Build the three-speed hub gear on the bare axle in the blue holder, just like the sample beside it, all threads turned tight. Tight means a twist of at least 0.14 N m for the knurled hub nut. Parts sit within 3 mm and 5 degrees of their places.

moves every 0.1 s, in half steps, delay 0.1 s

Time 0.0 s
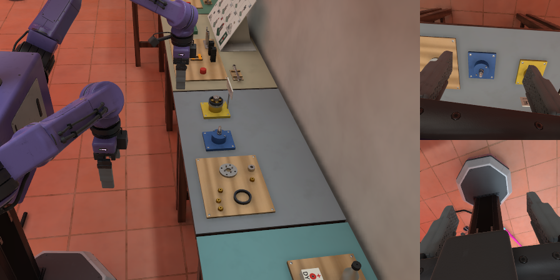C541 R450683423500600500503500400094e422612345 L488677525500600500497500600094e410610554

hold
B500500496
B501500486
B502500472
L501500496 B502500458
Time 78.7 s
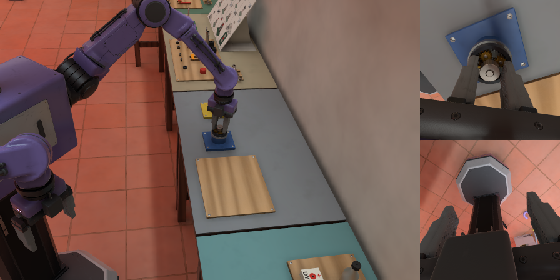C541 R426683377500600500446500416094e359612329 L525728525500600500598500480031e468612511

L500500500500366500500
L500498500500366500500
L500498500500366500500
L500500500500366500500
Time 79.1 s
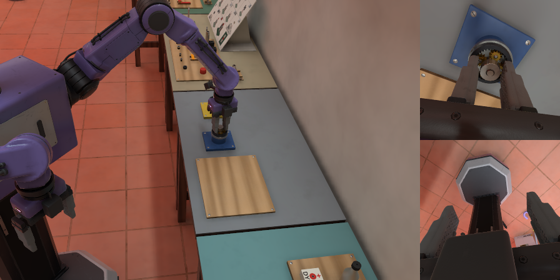C541 R426683377500600500446500416094e359612329 L525728525500600500586500551031e471612504

L500500500500366500500
L498500500500366500500e518514443
L500500500500364500500
L500500500500364500500
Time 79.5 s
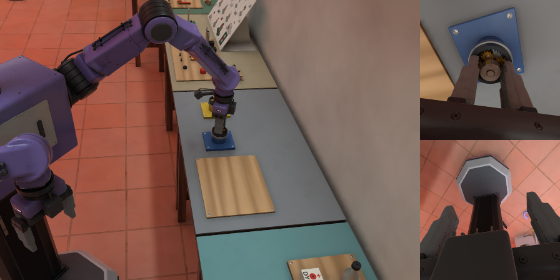C541 R426683377500600500446500416094e359612329 L525728525500600500509500600031e474614491

L500500500500366500500
L500500500500366500500
L500500500500366500500
L500500500500366500500
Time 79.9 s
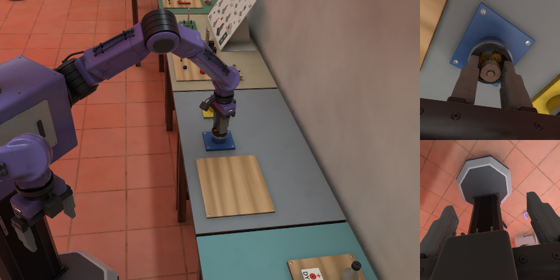C541 R426683377500600500446500416094e359612329 L525728525500600500432500573031e477618484

L500500500500366500500e510522460
L500498500502364500500
L500498500502364498500
L500500500502364498500
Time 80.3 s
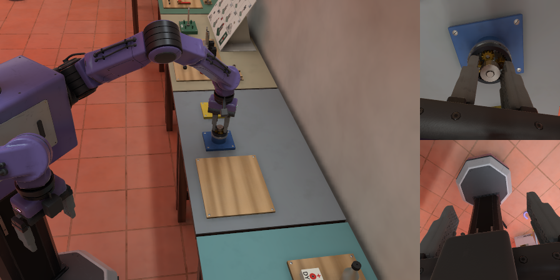C541 R426683377500600500446500416094e359612329 L525728525500600501400500499031e478621477

L498500500500366498500
L500500500500366500500e507520477
L500500500500366500500
L500500500500372500500
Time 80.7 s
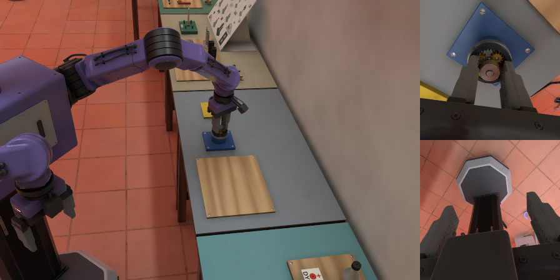C541 R426683377500600500446500416094e359612329 L525728525499600501434500425031e479624474

L500500500500410498500
hold
hold
hold
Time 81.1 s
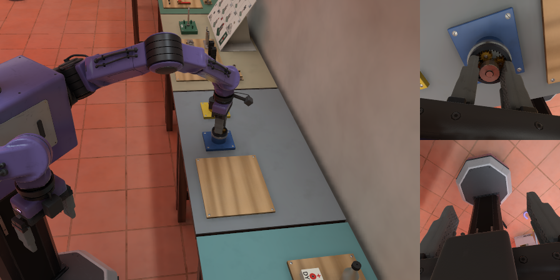C541 R426683377500600500446500416094e359612329 L525728525500600500468500405031e479625473

hold
L500500500500500500487
hold
hold
hold
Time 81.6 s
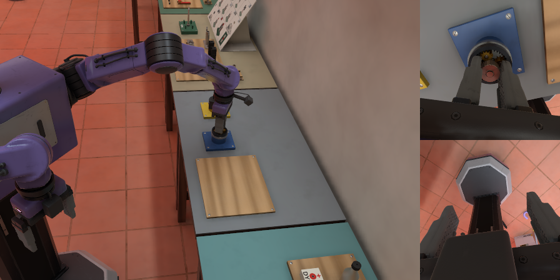C541 R426683377500600500446500416094e359612329 L525728525500600500468500405024e479625473

L498500500500524502492e501504496
L498500500500568502500
L498500500500608502500
L500500500500626500500e496486517
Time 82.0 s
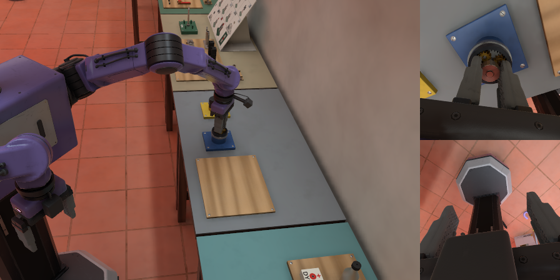C541 R426683377500600500446500416094e359611329 L525728525500600501438500421024e479624473

L500500500498630500500
L500500500498630500500
L500500500500632502500
L500500500500632502500e493484523
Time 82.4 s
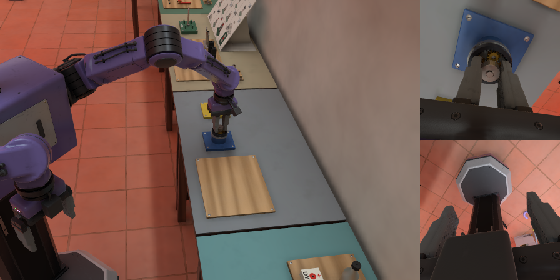C541 R425683377500600500446500416094e359612329 L525728525500600501402500480024e479622476

L500500500500632502500
L500500500498632502500
L500500500498632502500e493482533
L500500500498632502500
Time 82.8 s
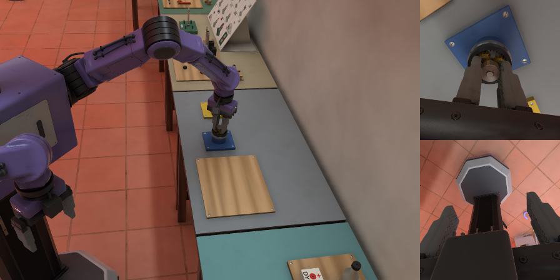C541 R425683377500600500446500416094e359612329 L525728525500600501418500558024e477619481

L500500500500630500500
L502500500500630500500
L502500500500632500500
L502500500500632502500e488488540
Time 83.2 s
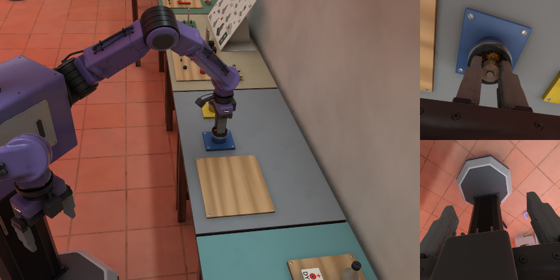C541 R425683377500600500446500416094e359612329 L525728525500600501496499600024e475615490

L502500500500632502500
L502500498500632502500
L502500498498632500500
L502500498498630500500e485492551
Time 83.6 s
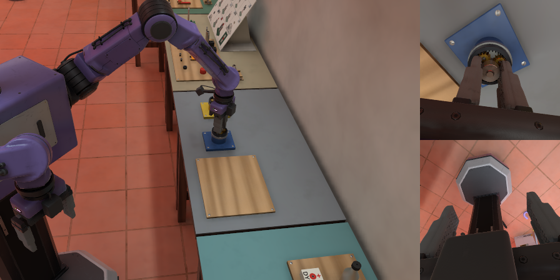C541 R426683377500600500446500416094e359612329 L525728525499600501563499578024e473614496

L502500498498630500500
L500500498498630500500
L500500498498632500500
L500500498498632500500
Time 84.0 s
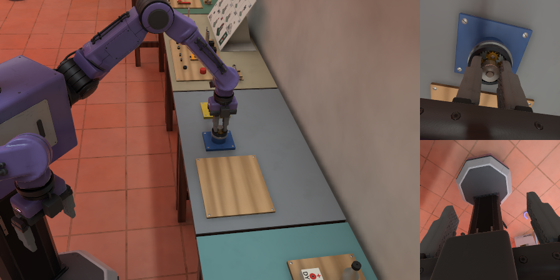C541 R426683377500600500446500416094e359612329 L525728525500600501600500498024e469612508

L500500498498632502500
L500500498498630502500
L500500498498630502500e482514553
L500500498498632500500
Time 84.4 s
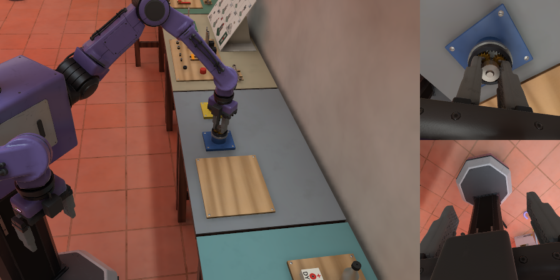C541 R426683377500600500446500416094e359612329 L525728525500600501567501426024e466614518

L500500498500632500500
L500500498500632500500
L500500498498630502500
L499500496500606502500e478534556
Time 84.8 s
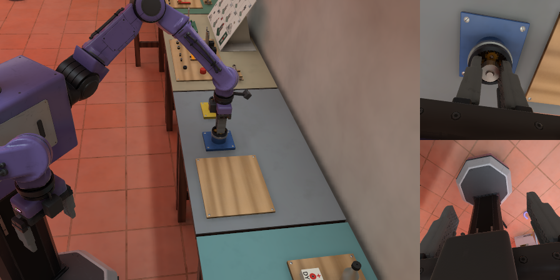C541 R426683377500600500446500416094e359612329 L525728525500600501502501400024e463617525

L499500496500562502500
L500500498500524500500
hold
L500502498498500500504
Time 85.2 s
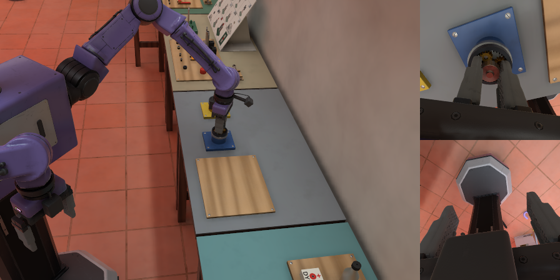C541 R426683377500600500446500416094e359612329 L525728525500600501465501406023e460621533

hold
hold
L500500498500498500500
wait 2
L501502496500502500500
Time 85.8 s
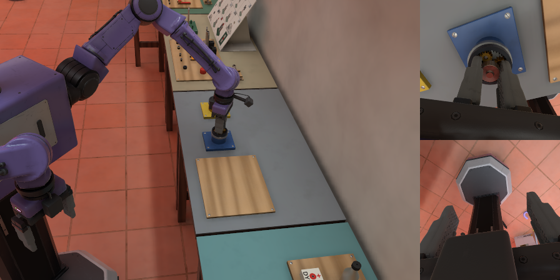C541 R426683377500600500446500416094e359612329 L525728525499600501465501406023e460621533

hold
hold
hold
L501502496500502500500
hold
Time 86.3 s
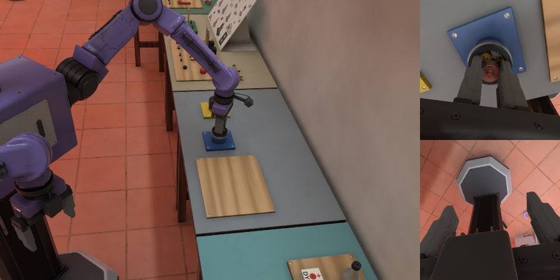C541 R425683377500600500446500416094e359612329 L525728525499600501463501407023e460621533

hold
hold
L503504493502502500500e501506504
hold
hold
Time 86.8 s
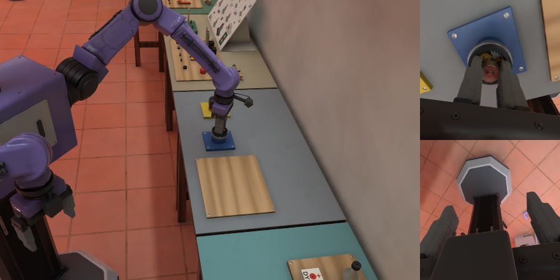C541 R425683377500600500446500416094e359612329 L525728525499600502461502408023e460622533

L503504493498500500500
hold
hold
hold
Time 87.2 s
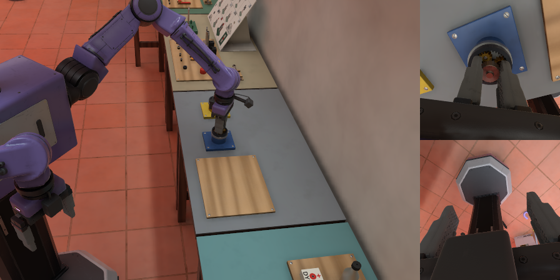C541 R425683377500600500446500416094e359612329 L525728525499600502461502408023e460622534

L503504493500502500500
hold
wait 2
L505504491500502500500
hold
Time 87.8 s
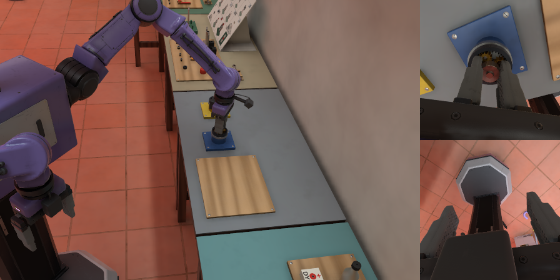C541 R425683377500600500446500416094e359612329 L525728525499600503459502409023e460622533

L505506491500502500500
hold
hold
L504506489500502500500e501510506
Le501510506
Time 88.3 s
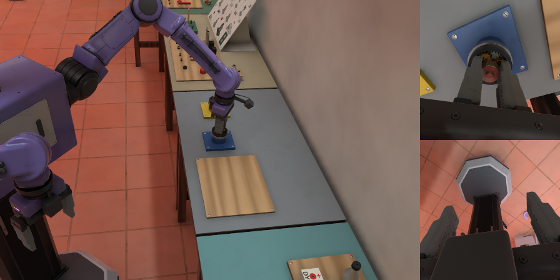C541 R425683377500600500446500416094e359612329 L525728525499600503458502409023e461623533

hold
L504506489498502498500
hold
hold
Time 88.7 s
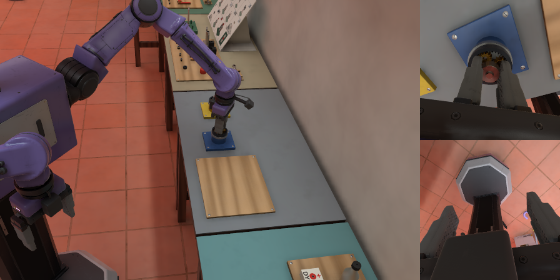C541 R425683377500600500446500416094e359612329 L525728525498600504458503409023e460623534

hold
L506506489498502500500
hold
L506506489500502500500
hold
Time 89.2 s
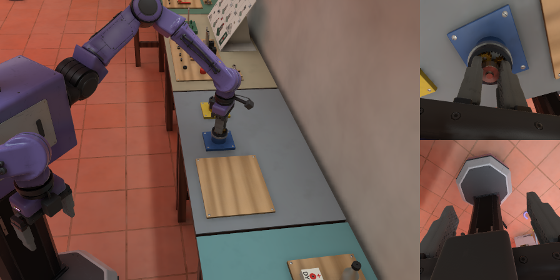C541 R425683377500600500446500416094e359612329 L525728525498600504456503410023e461624534

hold
hold
L508508487498504498500
hold
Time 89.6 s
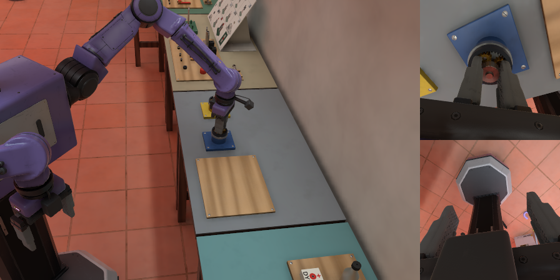C541 R425683377500600500446500416094e359612329 L525728525498600505456503410023e461624534

hold
hold
L508508485500504500500e501512508
Le501512508
hold
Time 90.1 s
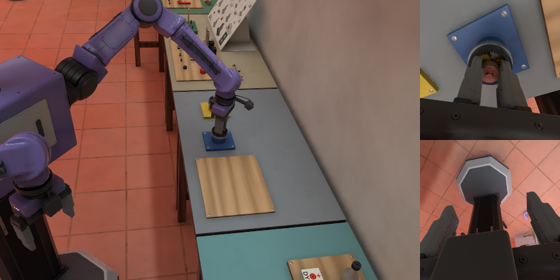C541 R425683377500600500446500416094e359612329 L525728525498600505454503411023e461625535

L508508487498502498500
hold
hold
hold
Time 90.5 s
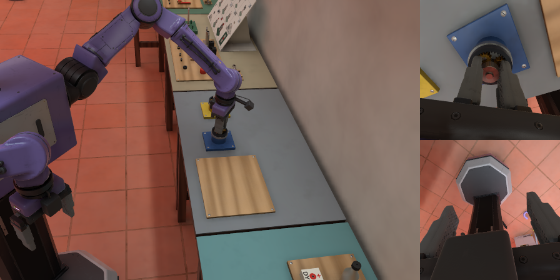C541 R425683377500600500446500416094e359612329 L525728525498600505453503412023e460625535

L504502497500500500500
hold
hold
L505502495
R502500500 L502500500500500500500
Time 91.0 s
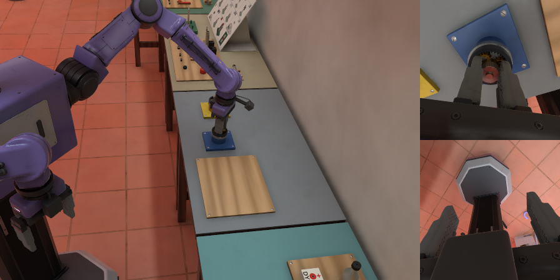C541 R425683377500600500446500416094e359612329 L525728525497600505453503412023e460625535

hold
hold
hold
L500500500 B500500500
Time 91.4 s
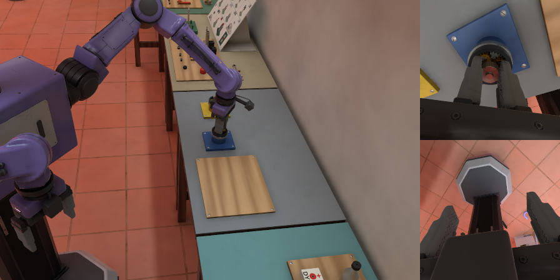C541 R426683377500600500446500416094e359612329 L525728525497600505453503412023e460624535

hold
hold
hold
hold
L500500500500500500517
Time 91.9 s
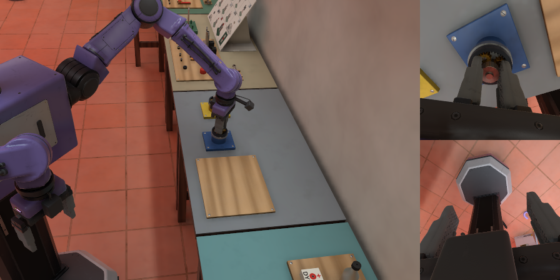C541 R426683377500600500446500416094e359612329 L525728525497600505453503412023e460624535

hold
hold
hold
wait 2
L498500500495456495496e500484488
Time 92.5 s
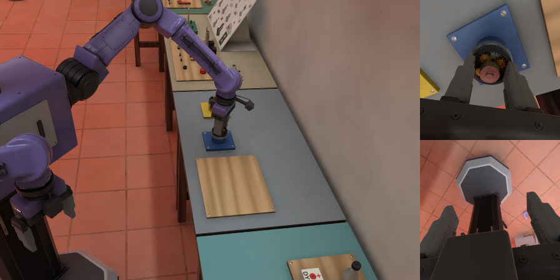C541 R426683377500600500446500416094e359612329 L525728525497600505453503412040e460624535

L496500501491414491491e507462463
L496500503493382491500
L498498502497374496500
L500498500500374500500
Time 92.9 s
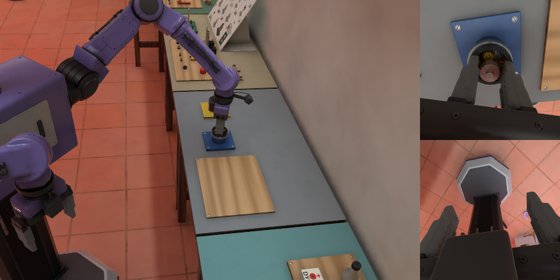C541 R426683377500600500446500416094e359612329 L525728525500600500493500400031e461619530

L502498500500374500500
L502500500500374500500
L500500500500380500500
L498500500500418500500
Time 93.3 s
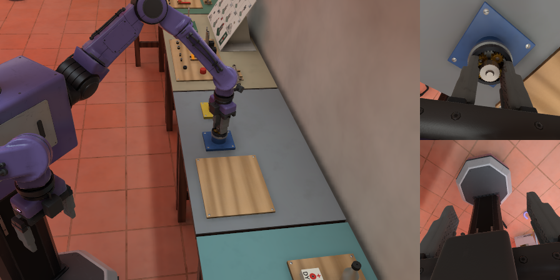C541 R426683377500600500446500416094e359612329 L525728525500600500573500431031e466614518

L500500500500460500500
L500500500
hold
hold
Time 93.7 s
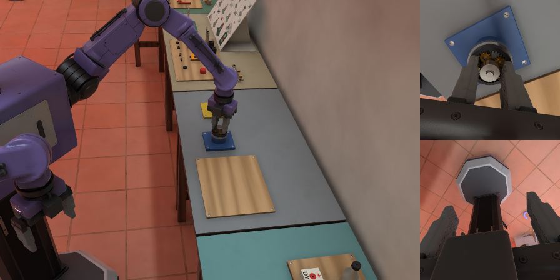C541 R426683377500600500446500416094e359612329 L525728525500600500588500453031e467614516

L500498500500500500487
hold
hold
hold
